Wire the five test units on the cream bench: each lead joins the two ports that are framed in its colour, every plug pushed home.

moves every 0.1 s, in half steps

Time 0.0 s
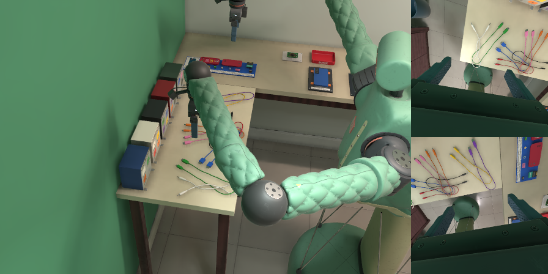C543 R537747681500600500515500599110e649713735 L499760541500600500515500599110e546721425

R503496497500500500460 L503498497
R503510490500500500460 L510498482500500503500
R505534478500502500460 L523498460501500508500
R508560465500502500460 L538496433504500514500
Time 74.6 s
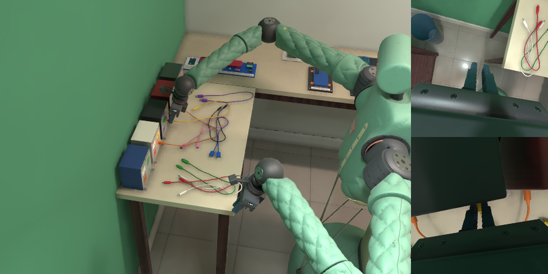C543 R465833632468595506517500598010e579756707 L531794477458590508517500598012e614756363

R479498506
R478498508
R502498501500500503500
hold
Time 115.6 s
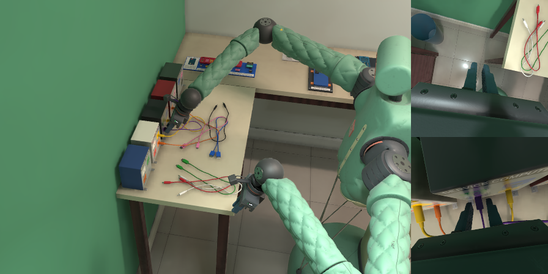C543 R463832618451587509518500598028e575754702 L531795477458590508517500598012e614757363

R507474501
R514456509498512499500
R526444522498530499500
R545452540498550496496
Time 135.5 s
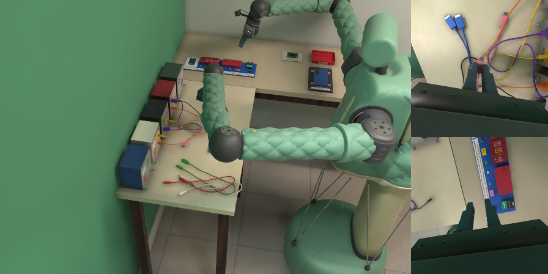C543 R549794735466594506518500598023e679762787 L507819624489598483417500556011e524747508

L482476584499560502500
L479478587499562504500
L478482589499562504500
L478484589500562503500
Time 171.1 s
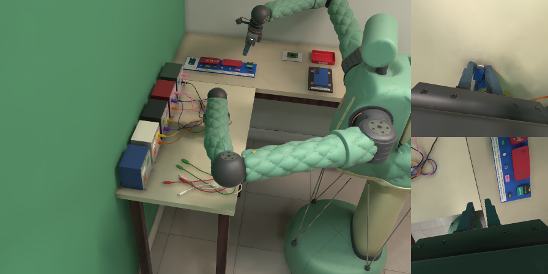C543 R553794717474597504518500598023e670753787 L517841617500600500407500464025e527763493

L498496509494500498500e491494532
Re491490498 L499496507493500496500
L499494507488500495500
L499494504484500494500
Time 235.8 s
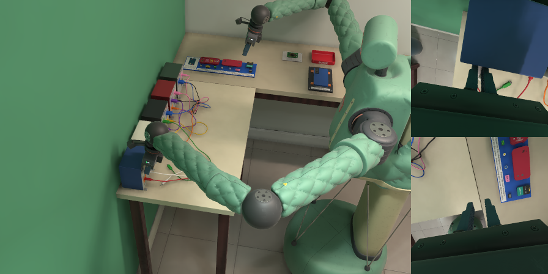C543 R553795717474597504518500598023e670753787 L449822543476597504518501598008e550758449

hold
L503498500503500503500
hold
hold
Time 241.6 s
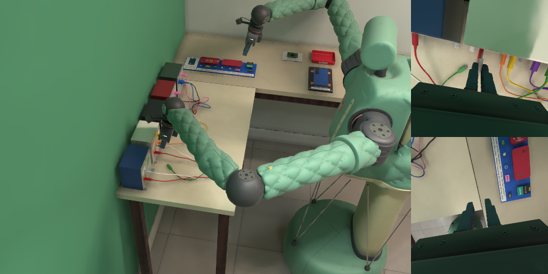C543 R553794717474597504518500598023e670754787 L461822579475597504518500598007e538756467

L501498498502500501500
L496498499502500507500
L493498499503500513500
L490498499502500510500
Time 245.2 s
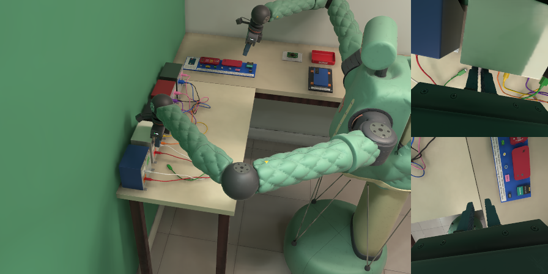C543 R553794717474596504518500598023e670754787 L456821580486599502518500598007e535756474

L486498501
L503498497500500503500
hold
hold
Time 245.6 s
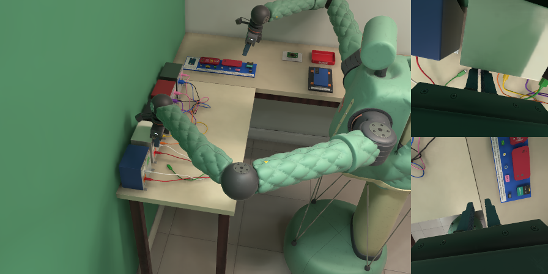C543 R553795717474597504518500598023e670754787 L455821580485599502518500598007e535756474

hold
hold
hold
L503496497500500500500
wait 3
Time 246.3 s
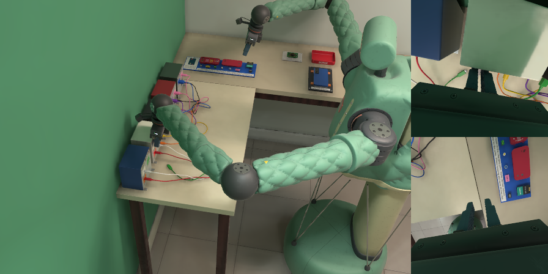C543 R553794717474597504518500598023e670754787 L455821580485599502518500598007e535756474

L503496497500500500510
L503496497500500500507
hold
hold
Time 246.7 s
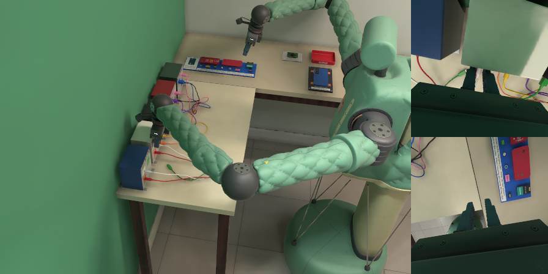C543 R553794717474596504518500598023e670754787 L455821580485599502518500598014e535756474

L503500500
L510502498502500507500
L517504496504500511485
L514502493504498508500
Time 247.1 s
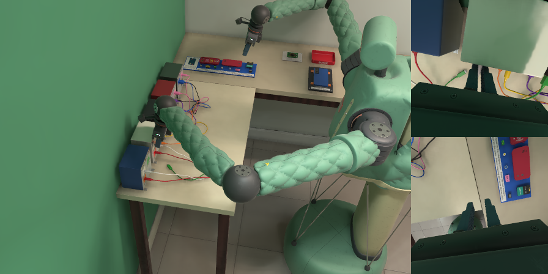C543 R553795717474597504518500598023e670754787 L457822580480598504518500598008e536756472

hold
hold
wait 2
L507498498
L503498497
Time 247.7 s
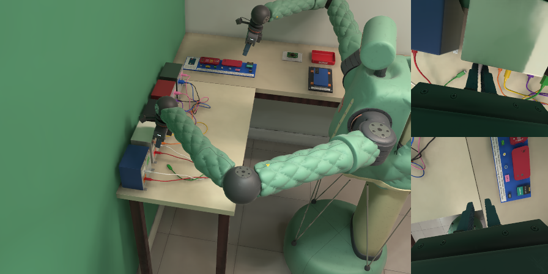C543 R553794717474597504518500598023e670754787 L457822580479598505517499599008e536757471

L498498499
L493498499498502499500
L487498500
L484498500
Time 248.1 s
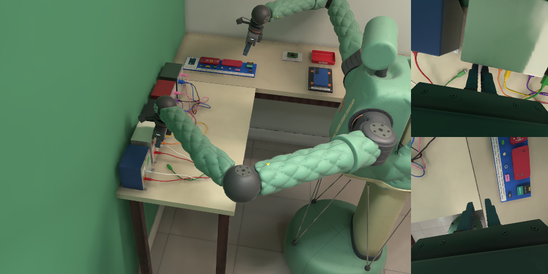C543 R553794717474596504518500598023e670754787 L456822580481598504518500598008e536757472

L482500500
L480500502
L476500501500500503500
L475500502
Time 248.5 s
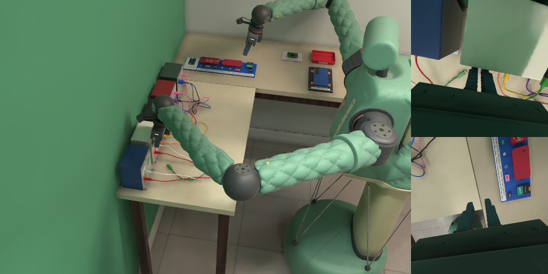C543 R553794716474596504518500598023e670754786 L455822580483599503518500598008e535757474

hold
hold
L500500497500500500500
hold
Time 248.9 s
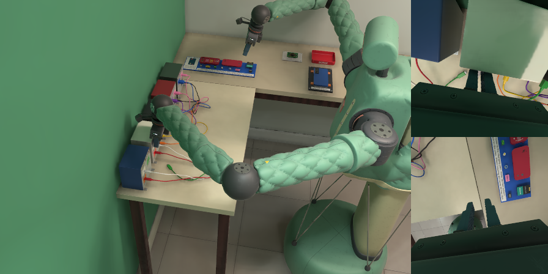C543 R553794717474597504518500598023e669754786 L455822580484599502518501598008e534757475

hold
hold
hold
hold
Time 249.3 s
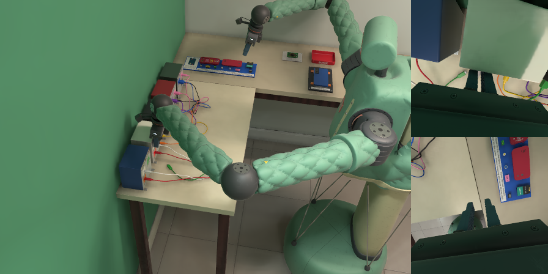C543 R553794717474597504518500598023e670754787 L455822580484599502518501598008e534757475

L501498498
L504498498
hold
hold
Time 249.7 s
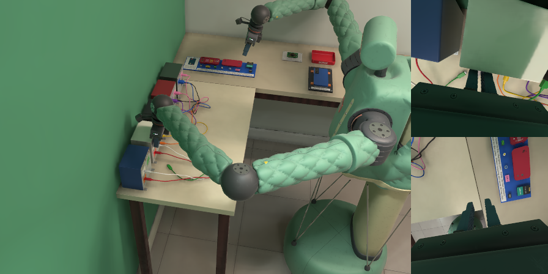C543 R553795717474597504518500598023e670754787 L455822580483599502518501598008e535757474

L504498498500500500515
hold
hold
hold
L503494497
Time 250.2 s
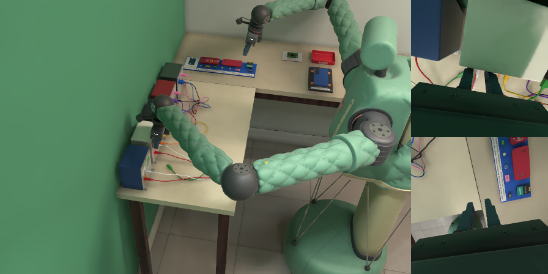C543 R553794717474597504518500598023e670754787 L455822580483599502518501598023e535757474

L504480498501500498500
L508468496503502500500
L517472486502510501500
L527488473500520503503
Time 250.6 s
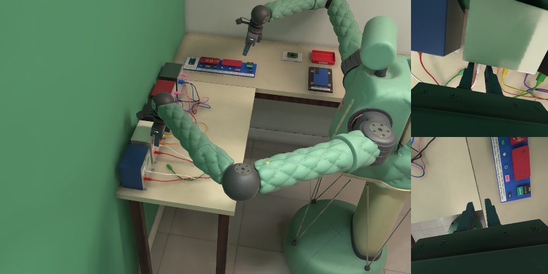C543 R553794717474597504518500598023e670754787 L457818579484599503521500598023e536755472

L531504466502528504500
L532518465503534505500
L532526465503536505500
L531530466502536504500
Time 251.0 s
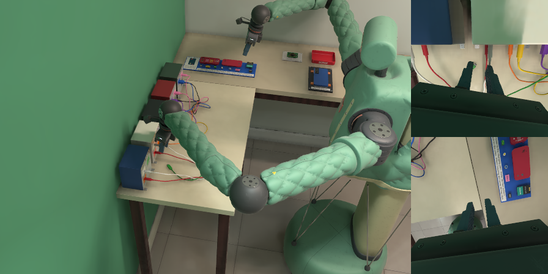C543 R553794717474597504518500598023e670754787 L463821573481598509542500591026e542758461

L530532470502534504500
L527536473502534504500
L521538478505532504500e515524476
L513538485505530504500
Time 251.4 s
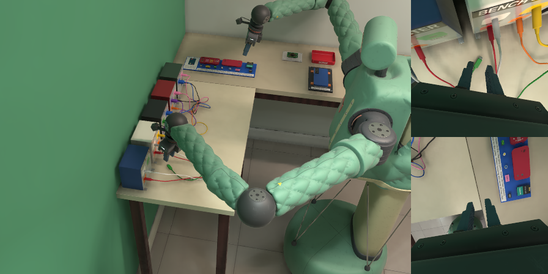C543 R553794717474597504518500598023e670754787 L468827568481597514561500579026e547763453

L505534491503520503500
L503530497502512501500
L501516498
L501504498500502500500
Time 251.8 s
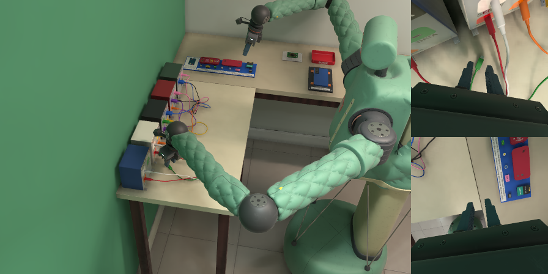C543 R553795717474597504518500598023e670754787 L469835567482597518571500571026e548766451

hold
hold
L501512498500502500500
L503526500502506501500
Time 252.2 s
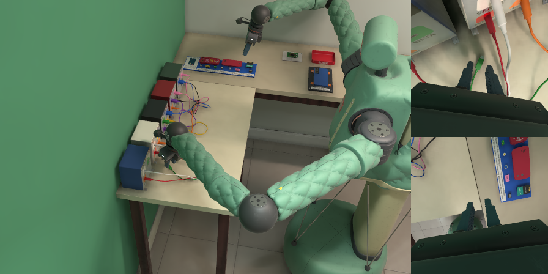C543 R553794717474596504518500598023e670754787 L469837567482597518572500570026e548767451

L503530500
L503520497500502500500
L501510498
hold
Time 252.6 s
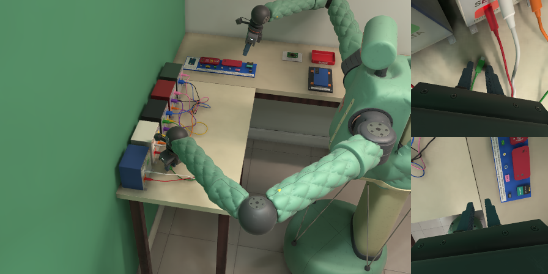C543 R553794717474597504518500598023e670754787 L469841567483597519573500568026e547769452

hold
L503496497500500500474
hold
L501498498
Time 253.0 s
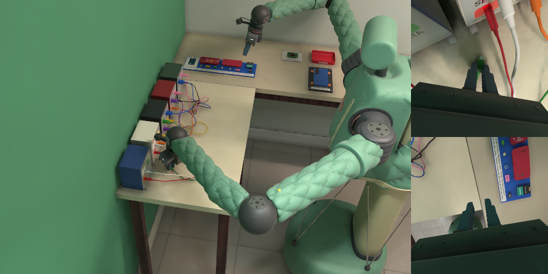C543 R553794717474597504518500598023e670754787 L469841567483597519573500568011e547769452

hold
hold
hold
L502478494502498501500
L501456490502494501500
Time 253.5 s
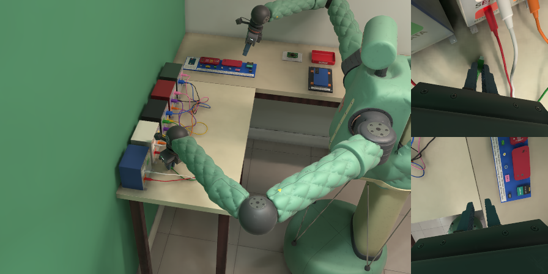C543 R553795717474597504518500598023e670754787 L469840567482597519573500569011e548769451

L499448486500482500500
L497454485500470500500e496476505
Re486498498 L497460482500466500500
L494460479500464500500e499480504
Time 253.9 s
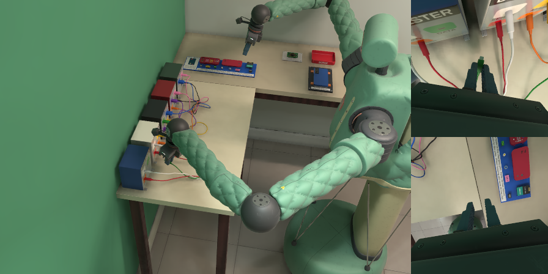C543 R553795717474597504518500598023e670752787 L468830563479597515557500582011e549764450

Re488508498 L492470475500464500500
L488460474499464502500e499482504
Re490482499 L485466472500464500500e495490506
L481478473500466500500
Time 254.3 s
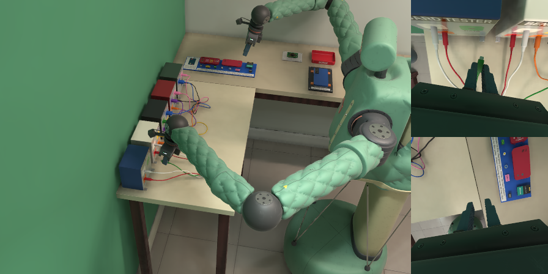C543 R553795717474597504518500598023e670755787 L466824559476597509536500593011e550761449

L469476481500468500500
L466494490500472500500
L463494498
L466494500499494502500
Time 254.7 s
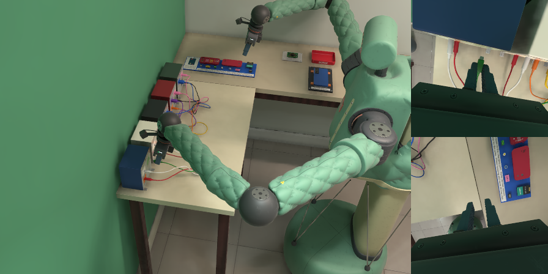C543 R553795717474597504518500598023e670754787 L457822557475597505518500598011e547759452

L480496502
L493496499
L501496496502500501500
L503496497
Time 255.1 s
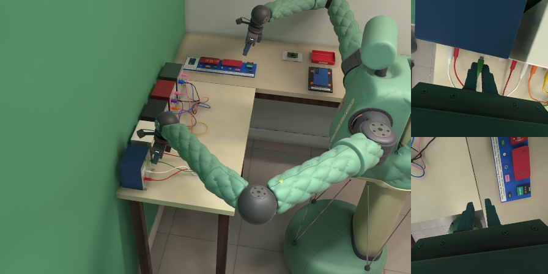C543 R553794717474597504518500598023e670754787 L456821557474596504517500598011e547759454

hold
hold
L497498500
L493498499501500498500
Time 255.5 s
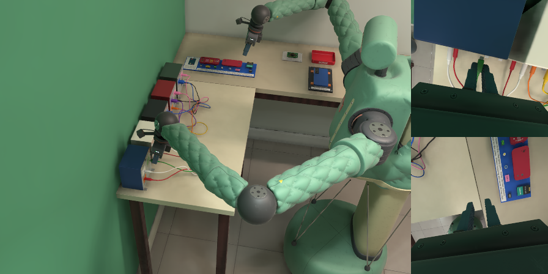C543 R553794717474597504518500598023e670754787 L455821557474596504518500598011e546759454

L490498499
L490498499
L490498499
L489498501
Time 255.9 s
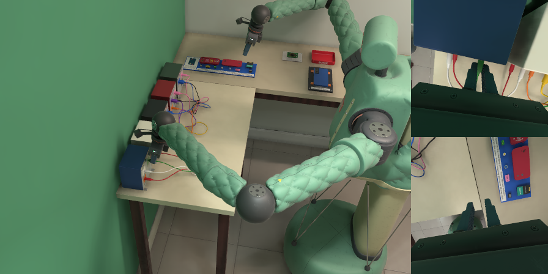C543 R553794717474596504518500598023e670754787 L453821557475597505518500598011e545759455

L486498501
L483500501
L480500502
L480498502
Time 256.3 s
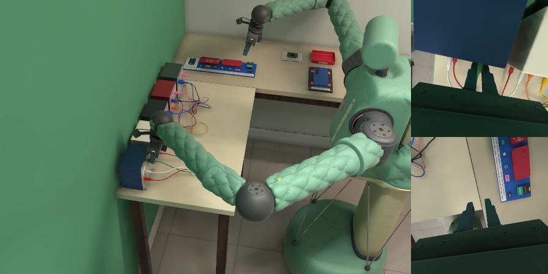C543 R553794717474596504518500598023e670754787 L452821558477597504518500598011e544760457

L475500502
L498500499502500501500
L500500497500500506500
L501498498500500506500
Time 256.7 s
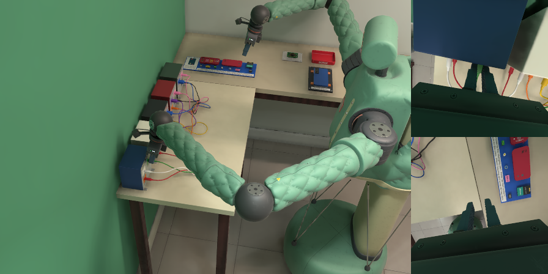C543 R552795717474597504518500598023e669754787 L452821558477597504518500598011e544760457

hold
hold
hold
L503498500503500505500
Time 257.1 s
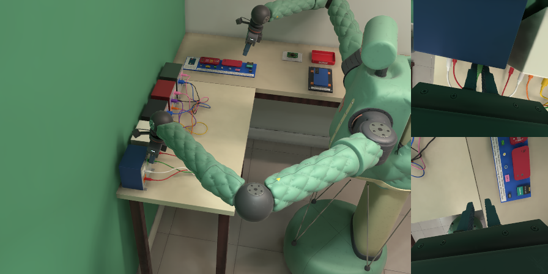C543 R553794717474597504518500598023e670754787 L452821558476597504518500598011e544760457

L504498498
hold
hold
L504498498500500500515
hold
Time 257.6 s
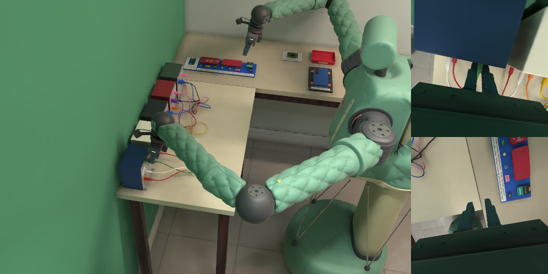C543 R553794717474597504518500598023e670754787 L452822558474596505518499598011e545760455

hold
hold
hold
hold
L504488498
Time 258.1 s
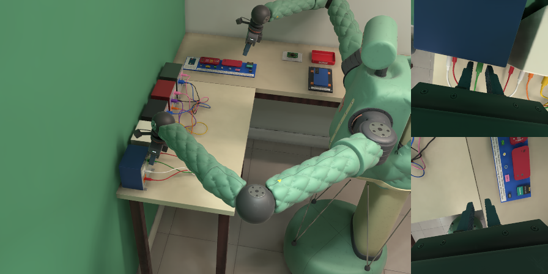C543 R553794717474596504518500598023e670754787 L452821558474596505518499598026e545760455

L507472498498500499500
L517456496
L532446493
L552442488
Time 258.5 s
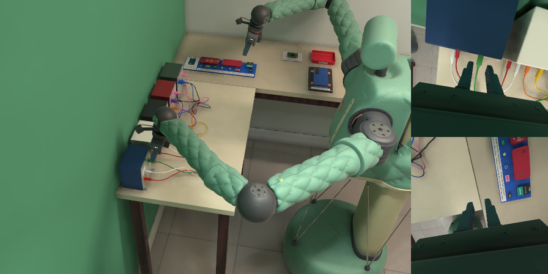C543 R553795717474597504518500598023e670754787 L456814557475597504518500598026e547757453

L567442486
L575444485e524478471
L577446483e527478471
L573452485e523482475
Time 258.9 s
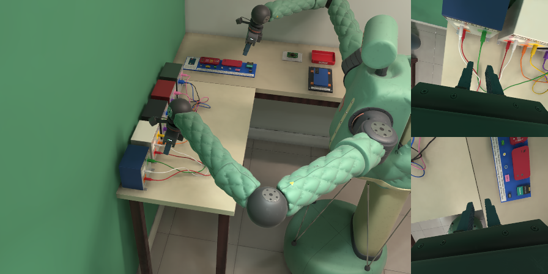C543 R553794717474596504518500598023e670754787 L470803554474596505518500598026e553752446

L566456487
L553460490
L542472491
L528482492
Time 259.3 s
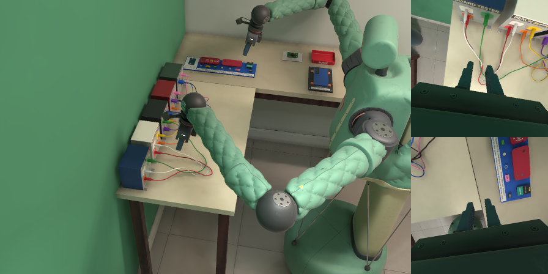C543 R553794717474597504518500598023e670753787 L481796553474597505518500598026e559750440

L512492495
hold
hold
hold
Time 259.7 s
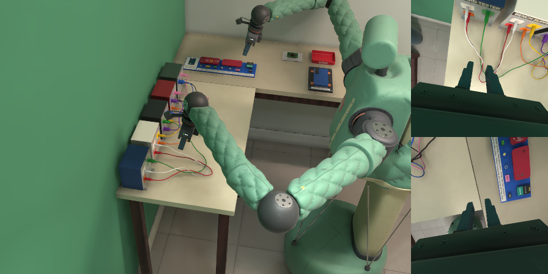C543 R553794717474597504518500598023e670753787 L483794552475597504518500598026e559750440

hold
hold
hold
hold
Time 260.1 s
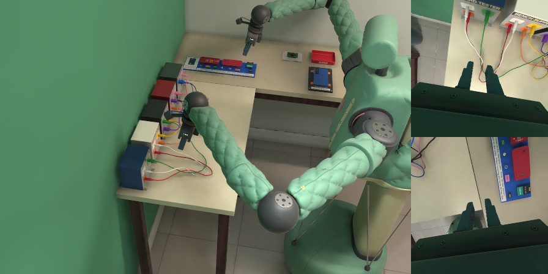C543 R553794717474597504518500598023e670753787 L483794552475597504518500598026e559749440

hold
hold
hold
hold
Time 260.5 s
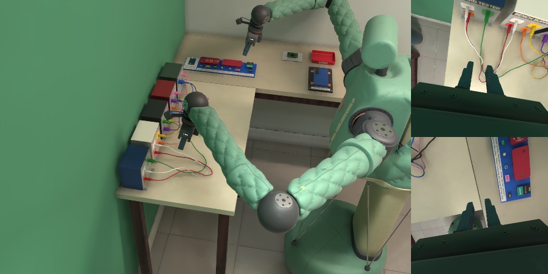C543 R553794717474597504518500598023e670753787 L483794552475597504518500598026e559749440

done
